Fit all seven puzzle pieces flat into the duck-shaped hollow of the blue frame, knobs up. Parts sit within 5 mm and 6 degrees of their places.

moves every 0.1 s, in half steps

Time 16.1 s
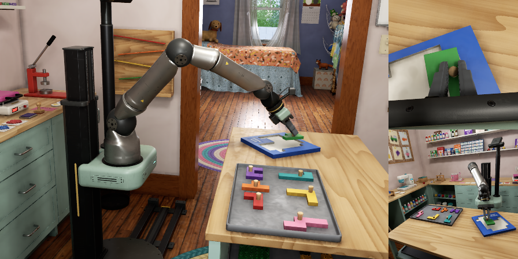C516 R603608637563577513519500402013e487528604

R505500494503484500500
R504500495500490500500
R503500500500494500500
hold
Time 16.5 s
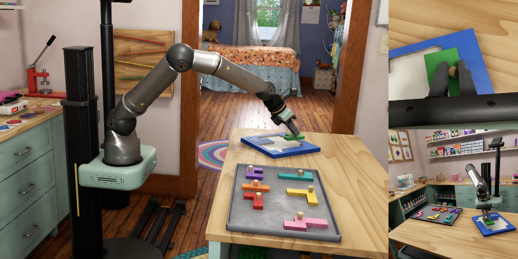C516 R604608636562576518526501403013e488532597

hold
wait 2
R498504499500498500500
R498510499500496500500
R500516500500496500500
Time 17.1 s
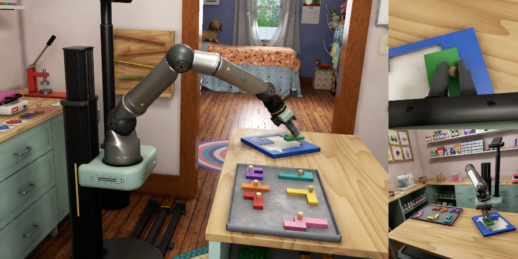C516 R604609636562576519528501404013e488533596

R499520502501496498500
R499520502
R500514500
R500510500
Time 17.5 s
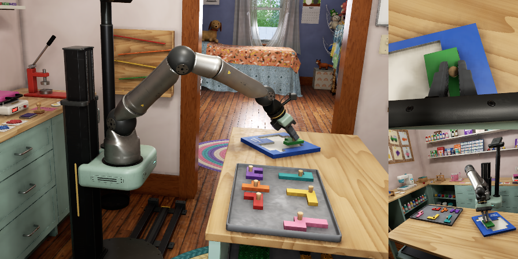C516 R604613636562576520529501404013e489534595

R500508500
R500510500e505508494
R500512500e505508494
R501512498e506504499
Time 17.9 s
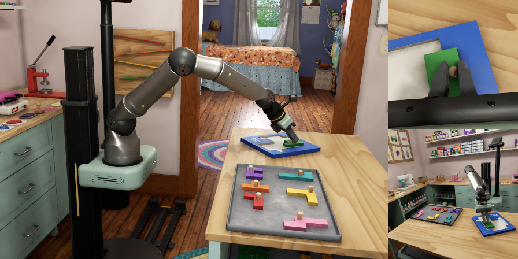C516 R604616636562576520529501404013e490535595

R502510501
R500508500
R500506500
hold
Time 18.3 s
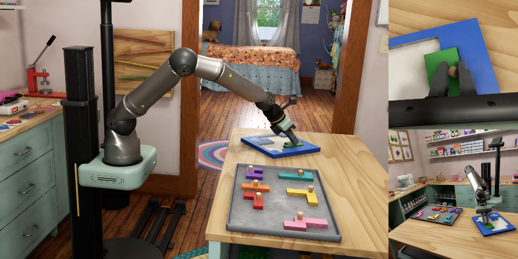C516 R604617636562576520529501404013e490536595

hold
hold
R501500498500500500510
R501500498500500500508
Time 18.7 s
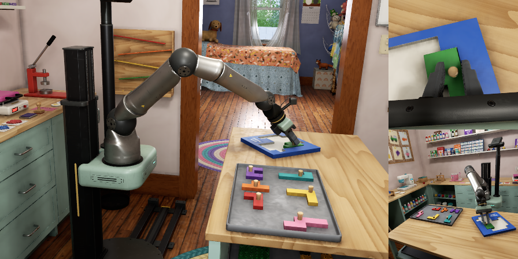C516 R604618636562576520529501404023e490536595

R500500500
hold
R500496500
R500490500
R498478496
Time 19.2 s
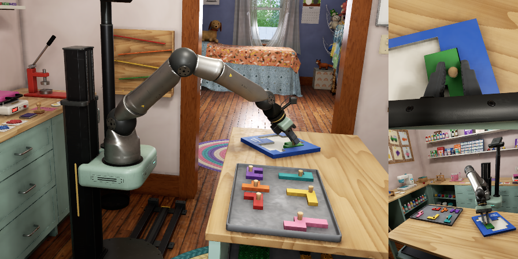C516 R604617636562576520529501404021e490535595

R497460488
R493454465500502500500
R488462439500504500500
R483476415500508500500
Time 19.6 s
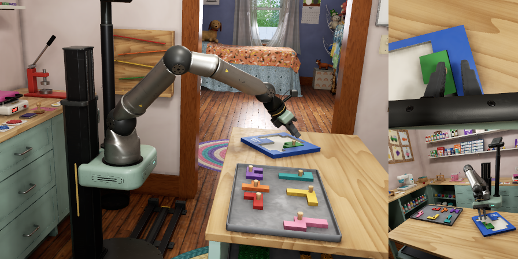C516 R603608628563576519528501404021e485533590

R479490400500512500500
R480498396500516500519
R480500393500520500500e465494474
R480500393500524500500e467494481
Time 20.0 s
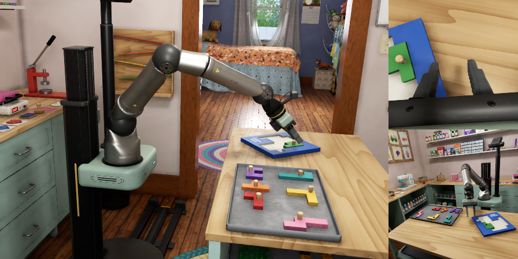C516 R598607605564576511516501401040e476532584

R478500392500526500500e471490489
R478500392499526502500e476488492
R478500392500526500500e479492492
R480500393498526499500e480494493
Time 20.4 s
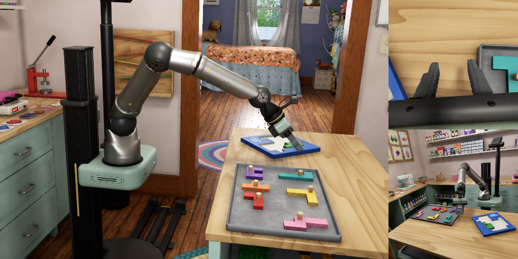C516 R594607581565576499496501400040e471530581

R478500392498528499500
R478500392500528500500
R478500392500526500500
R478500392499526502500
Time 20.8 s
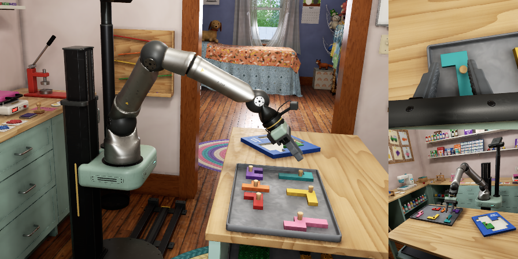C516 R589607557564576485476501403040e468530579

R477500393500526500500
R477500393498526499500e498510486
R476500391498528499500e502514484
R475500392500528500500e505518484
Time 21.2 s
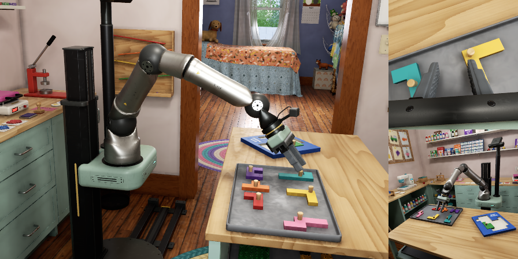C516 R584607533560575472457501410040e467532576

R475502392499526502500e509520482
R477506393497526500500e511524478
R477510393498524499500e512530477
R477512393500522500500e511538471
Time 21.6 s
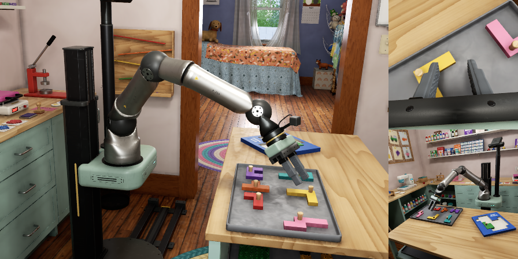C516 R578608509553575461440500420040e469538571

R477514396500518500500
R478516402498514499500
R480512416498510499500
R486508435500506500500
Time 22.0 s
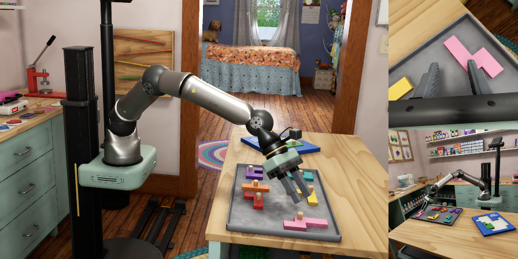C516 R574611488548575455432500427040e471548563

R490504456500504500500
R495502476
R498500489
hold
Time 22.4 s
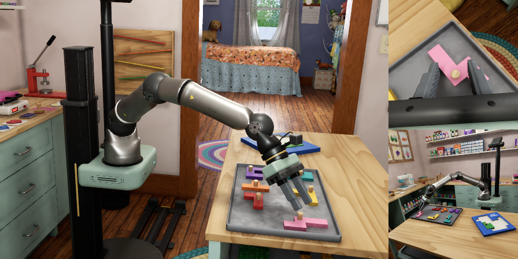C516 R572612481547575455430501428040e472552560

hold
hold
R500504500
R497512500
R497524500
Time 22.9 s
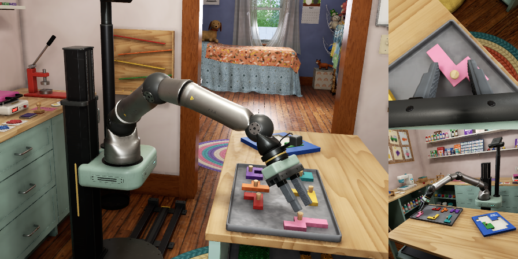C516 R572613481547575454430500428040e472552560

R497530500
R499528502
R500516500
hold
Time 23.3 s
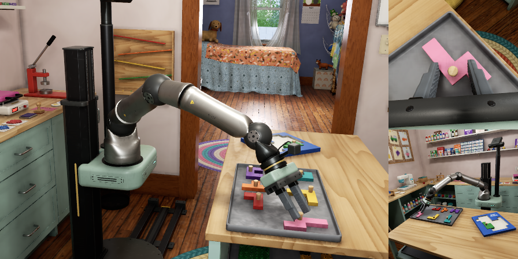C516 R572618481547575454430500428040e472553560

R500502500
R500500500500500500460
hold
hold
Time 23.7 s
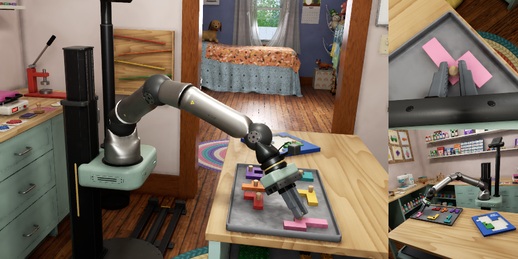C516 R572618481547575454430500428013e472553560

hold
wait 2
R500494500
R500486500
R500466503
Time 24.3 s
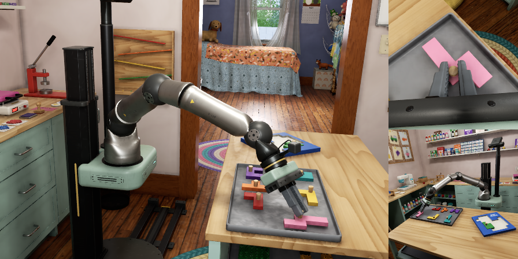C516 R572616482547575454430500428013e472553560

R500450510
R503450532e489466519
R508462560500498500500e489452529
R513476584500496500500e490444540
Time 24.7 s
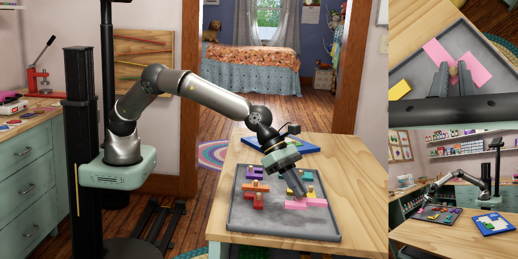C516 R573606491548575455431500428013e470546564

R513490600500494500500e493442547
R513500607500492500500e495446551
R513500607500490500500e496452549
R513500607502488501500
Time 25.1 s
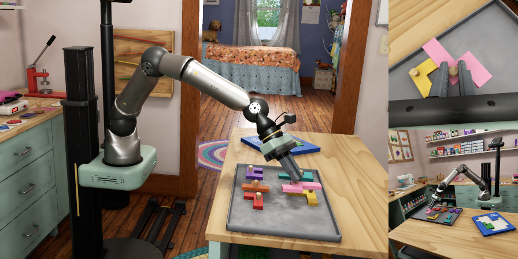C516 R576606514551575458436500423013e469533575

R513500607502488501500
R513500607500486500500
R515500608500486500500
R513500607502488501500
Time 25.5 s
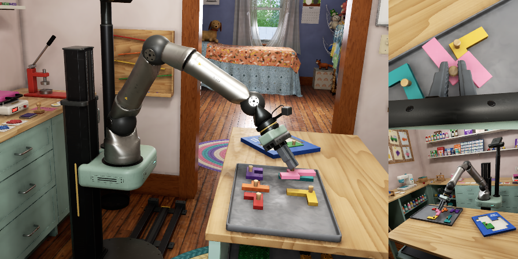C516 R579606538555575463444500417013e469525586

R515502608502488501500e500476540
R515500608500486500500e500480540
R515500608500486500500e502480544
R513500607500486500500e503482542
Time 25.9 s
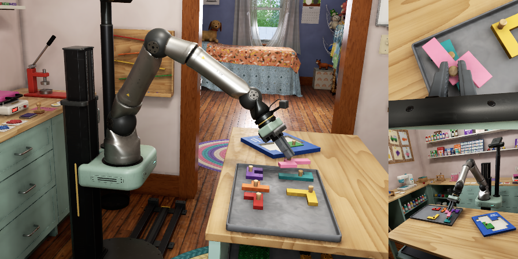C516 R582606562558575469453500412013e469520596

R513500607500486500500e505486541
R513500607502486501500
R513500607502488501500
R513500607500488500500
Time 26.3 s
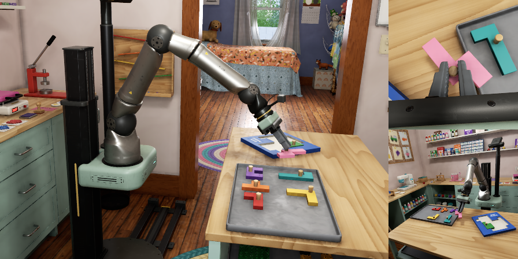C516 R585606586561575475461501408013e470517605

R515500608500486500500
R515500608500486500500
R513502607500488500500
R512502608500488500500e513500527
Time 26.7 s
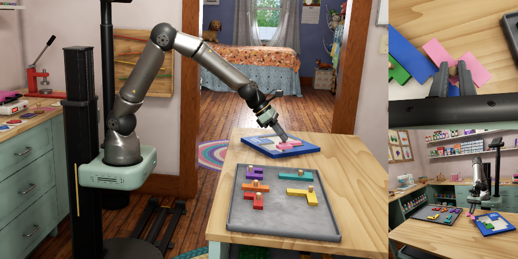C516 R588606610563575481471500404013e472516614

R513502607500488500500
R514506605500490500500
R512506606500490500500
R511506590
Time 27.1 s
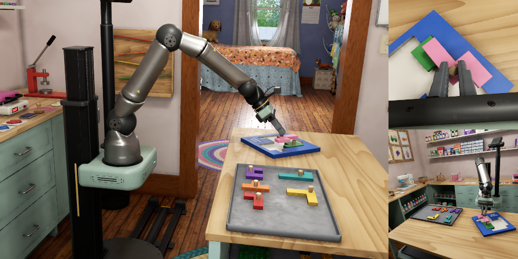C516 R590607633564575486478500402013e476517621

R509504572500496500500
R506504552
R504502535
R503502520
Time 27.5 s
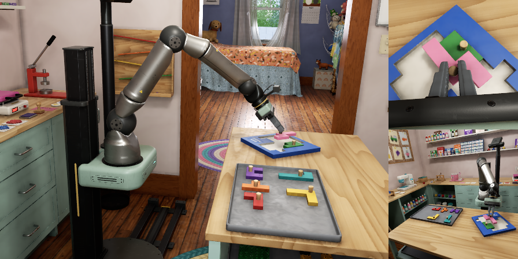C516 R592608644564575486479500402013e479518626

R500500510
hold
R500500503
hold
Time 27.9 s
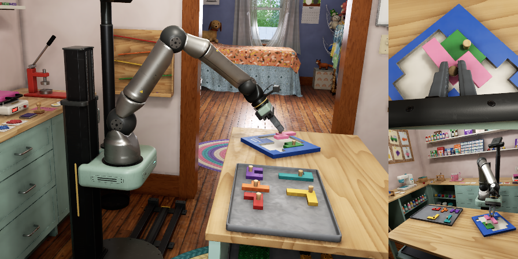C516 R592608645564575487479500402013e480519626

hold
hold
R500502500500498500500
R499508502500496500500
R499516502500496500500
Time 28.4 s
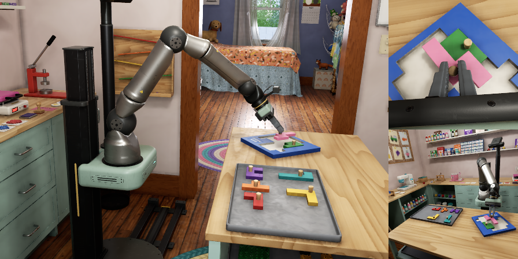C516 R592609645565575488481500402013e480519626

R499522502500496500500
R499520502
R498514499
R500510500
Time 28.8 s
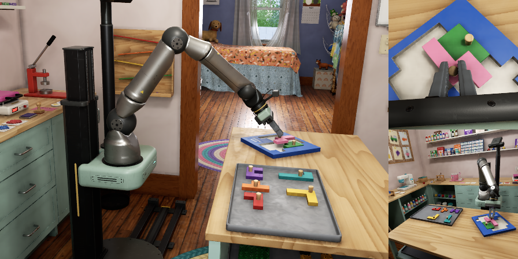C516 R591613645565575489483500402013e481519627

R500510500
R500510500
R500510500
R501512498e506504495
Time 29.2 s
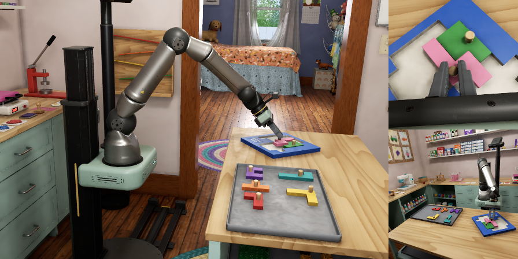C516 R591616645565575489483500402013e482520627

R501510498
R501508498
R502506501
hold
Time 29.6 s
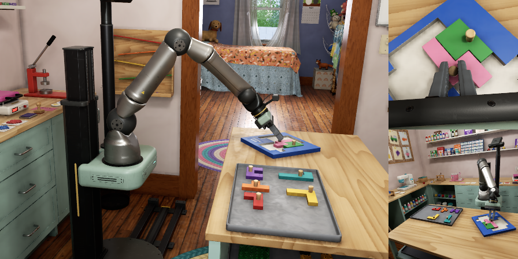C516 R592617645565575489483500402013e484521627

hold
hold
R500500500500500500510
R500500500500500500508
hold
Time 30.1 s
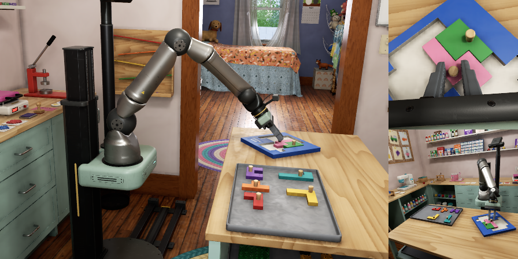C516 R592617645565575489483500402021e484521627

hold
R500496500
R500490500
R499478494
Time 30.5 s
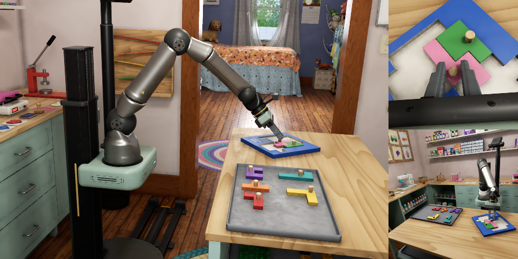C516 R592616645565575489483500402021e483521627

R500462487
R501454466500504500500
R500462436500510500500
R501478411500516500500
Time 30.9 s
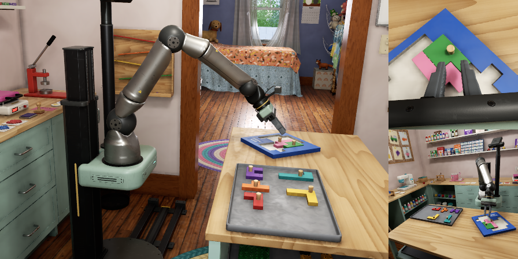C516 R592607634564575485477500403021e479518623

R502490397500522500500
R501498391502528501519
R499500390500534500500e504506478
R498500389500538500500
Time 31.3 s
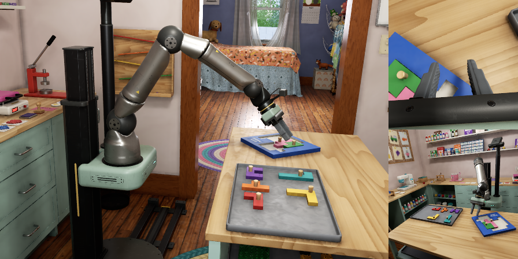C516 R592607610559576471456500410040e478518618

R499500387500538500500
R498498389500538500500
R498500389500540500500
R498500389499538502500
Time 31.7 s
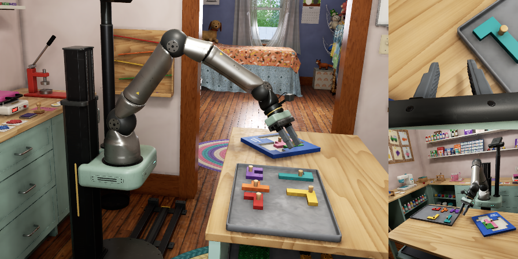C516 R591606585548576456431501427040e482521614

R496502390499538502500
R495500389500538500500e525528469
R495502392500538500500e528532466
R495506389500538500500
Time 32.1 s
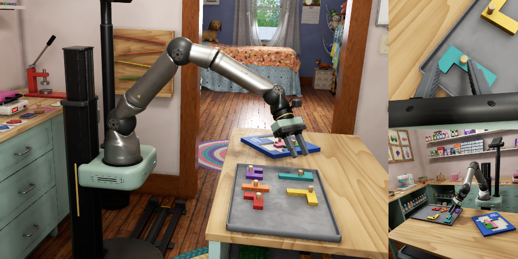C516 R590607561532576444413500450040e487528608

R497510393500538500500
R495512392500536500500
R497516393500530500500
R497514400500524500500
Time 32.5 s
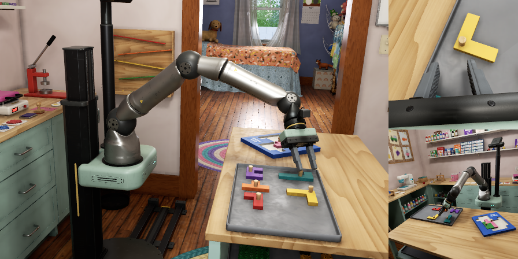C516 R590610537517577438404500474040e496538600

R499512414500518500500
R499508434498510499500
R500504456498506499500
R499500474
